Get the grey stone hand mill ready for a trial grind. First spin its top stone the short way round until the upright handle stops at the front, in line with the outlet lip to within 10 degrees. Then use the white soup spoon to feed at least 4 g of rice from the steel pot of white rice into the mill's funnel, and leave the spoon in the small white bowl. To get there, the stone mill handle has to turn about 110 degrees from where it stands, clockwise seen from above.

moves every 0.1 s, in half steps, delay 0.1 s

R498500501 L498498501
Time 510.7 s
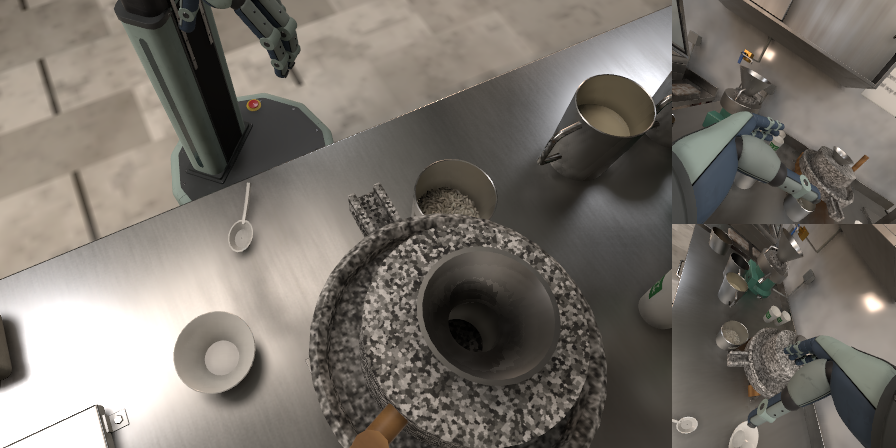C565 R475579338500600500594500466081t513490603i518589604m503590605r489590602e447524404 L567584436452512413412499548081t513510603i518411604m503411605r489410602e522556534

R498500499t500503501i500497501m500496500r500496500
R499500496501502498500t500507501i500493501m500493500r500493500
R502502483503508495500t500510501i500490501m500490500r500490500
R503506464506516490500t500511500i500489500m500489500r500489500
R506510446509524487500t500511500i500490500m500489500r500489500
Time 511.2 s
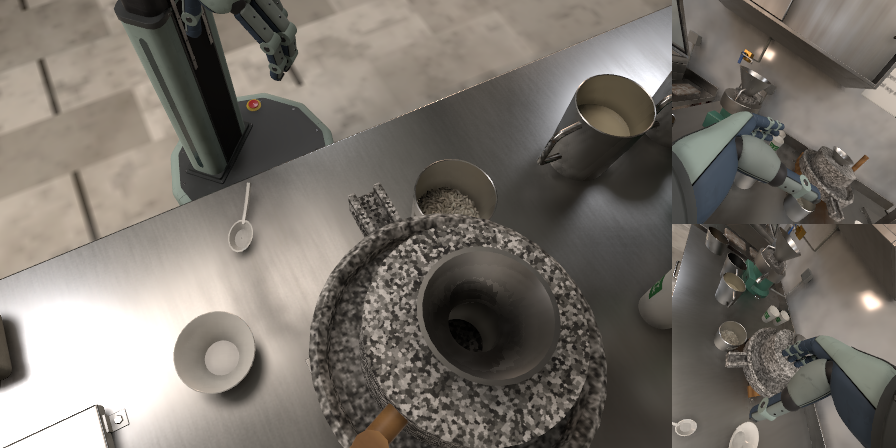C565 R475579336501600501593499464074t513496605i518582606m503583605r490583602e446524403 L568584436452512413412499548081t513510603i518411604m503411605r489410602e522556534

R507510436508528485500t500504500i500498500m500498500r500494500
R510512431510530483500t501519499i500490500m500494499r500495500
R510512431509532481500t500503500i500498500m500498500r500499500e509516443
R508512431510532483500i500497500m500495500r500498500e518520445
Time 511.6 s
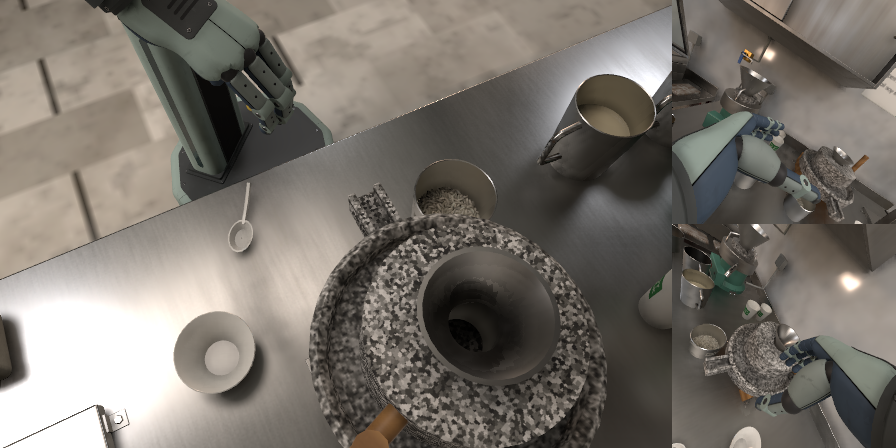C565 R478582323513599507584493446056t513506605i518574606m503575605r490573602e445525392 L568584436452512413412499548081t513510603i518411604m503411605r489410602e522556534

R509512433510530483500e507518448
R511512433509530481500t500497500e508520452
R509510433510532483500r500499500e514524453
R509512433510532483500e509524456
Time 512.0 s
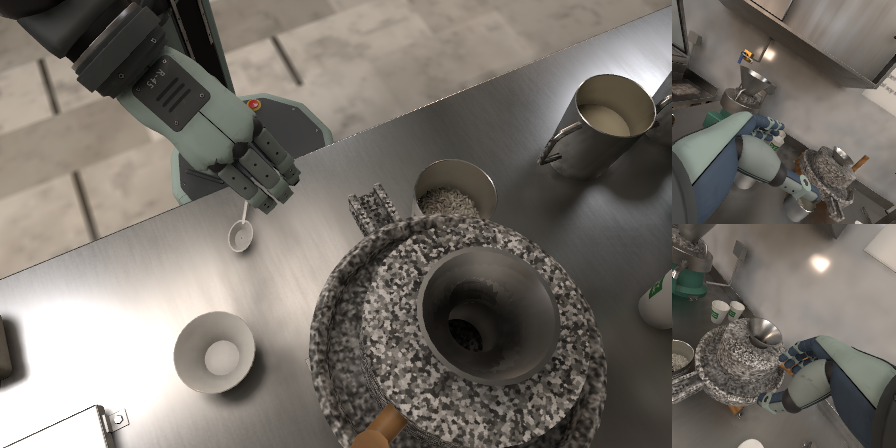C565 R481584307529595510567488427050t513508605i518571606m503571605r490572602e447529381 L568584436452512413412499548081t513510603i518411604m503411605r489410602e522556534

R511512433509530481500e501522458
R511512433509530481500
R509512435510532483500
R509512435510532483500 L497500503
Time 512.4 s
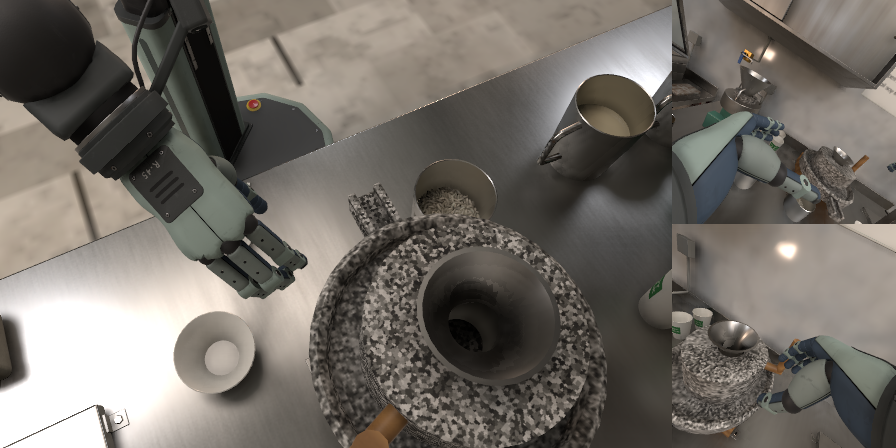C565 R484587292544589510546487412050t513508605i518571606m503570605r490571602e447534371 L568584436452512413412499548081t513510603i518411604m503411605r489410602e522555534

R511510435510532483500
R511510435510532483500
R511512435508532483500
R509512435508530483500
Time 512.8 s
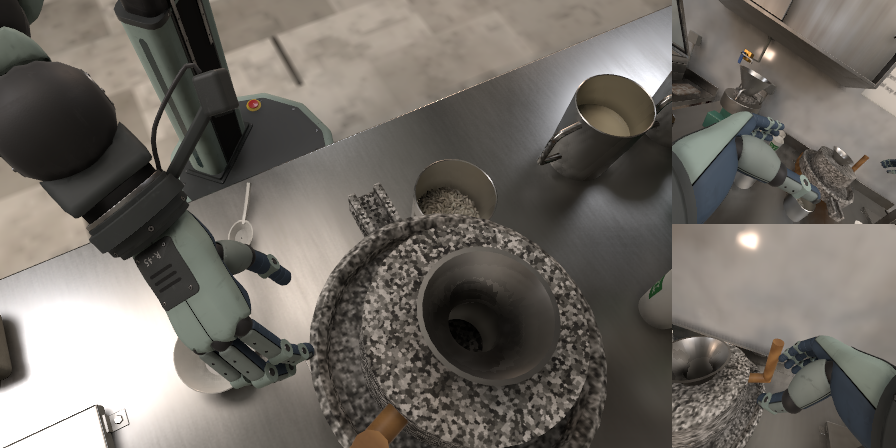C565 R488590276557582505522491403050t513508605i518571606m503570605r490571602e446540363 L567584436452512413412499548081t513510603i518411604m503411605r489410602e522555534

R509512435509530481500
R513512441510530483500
R515516448506526486500
R523522463504518491500
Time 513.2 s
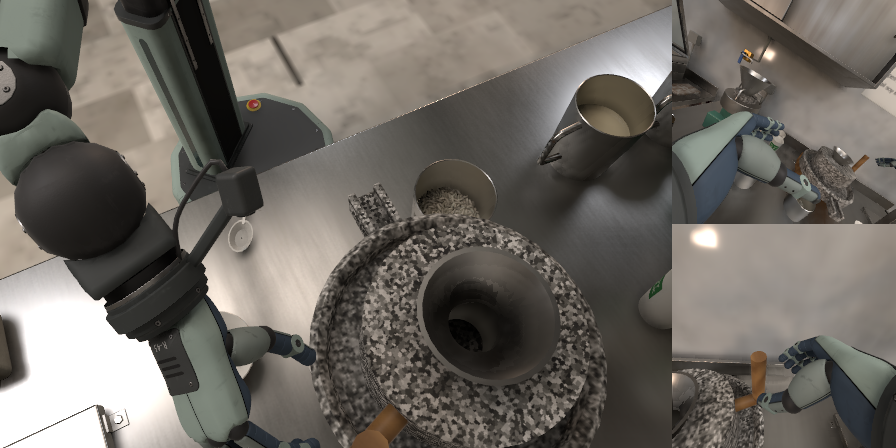C565 R491593261567574497498497400050t513508605i518571606m503570605r490571602e446548355 L567584436452512413412499548081t513510603i518411604m503411605r489410602e522555534

R532528479502512493500
R535534490
R536536496
R535534499
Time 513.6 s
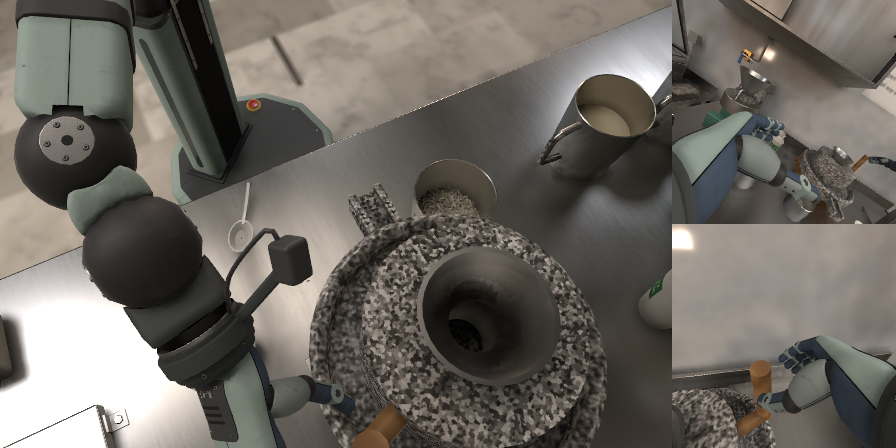C565 R498599254570571492488500401050t513508605i518571606m503570605r490571602e449555350 L567584436452512413412499548081t513510603i518411604m503411605r489410602e522555534

R529528500
R519518501
R509506502
hold
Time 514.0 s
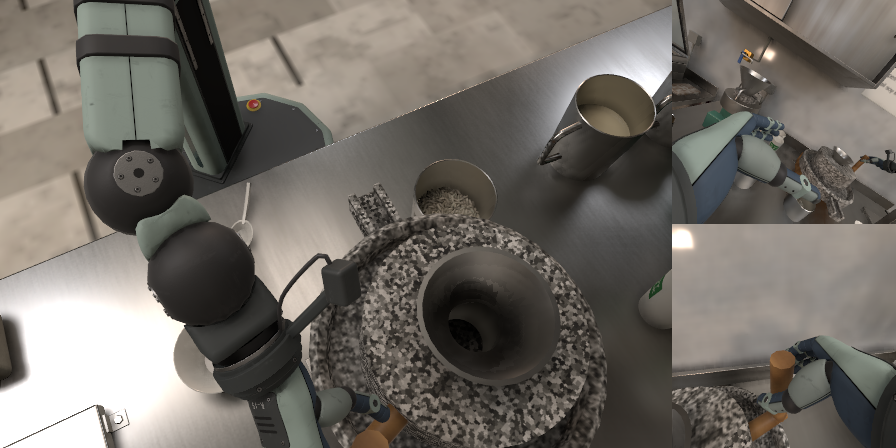C565 R505606254570571492488500401050t513508605i518571606m503570605r490571602e453559349 L567584436452512413412499548081t513510603i518411604m503411605r489410602e522555534

R499498504
hold
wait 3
R497498505
R496496507
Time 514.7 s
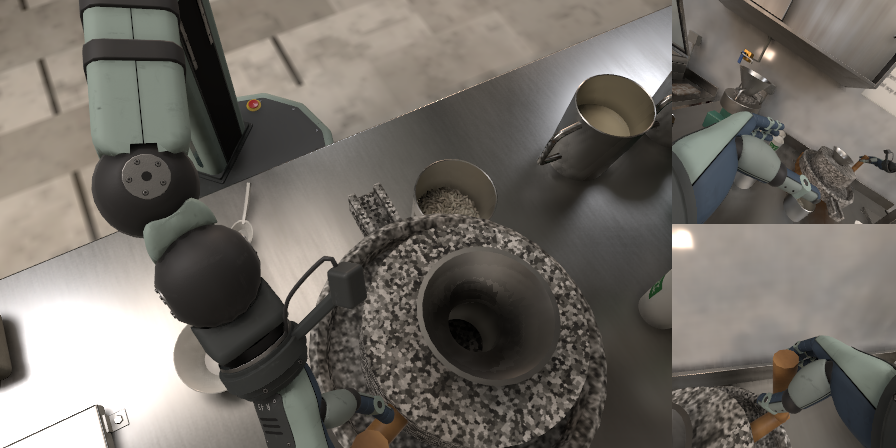C565 R505606254570571492488500401050t513508605i518571606m503570605r490571602e453560348 L567584436452512413412499548081t513510603i518411604m503411605r489410602e521555534

hold
hold
R499496504
hold
Rt500501500m500499500r500499500
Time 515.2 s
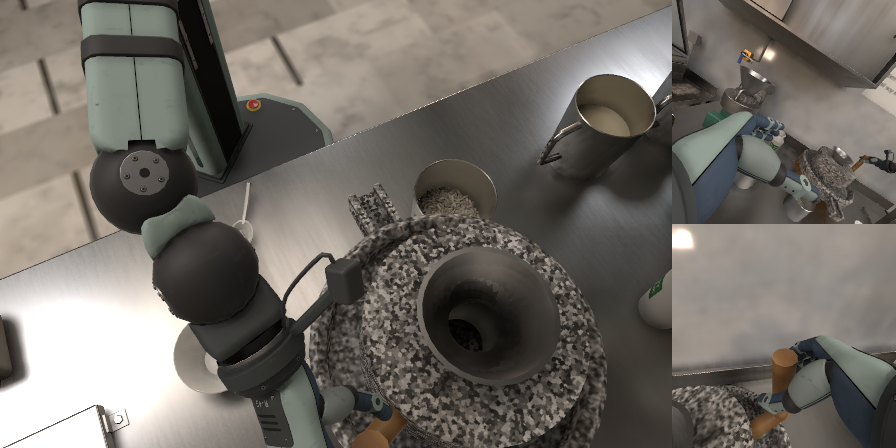C565 R505606254570571492488500401050t513508605i518571606m503570605r490571602e453559349 L567584436452512413412499548081t513510603i518411604m503411605r489410602e522555534

Rt500505500i500496500m500495500r500495500
Rt500508500i500493500m500492500r500492500
Rt500511500i500490500m500489500r500489500
Rt500511500i500489500m500489500r500489500
Rt500511500i500488500m500488500r500488500
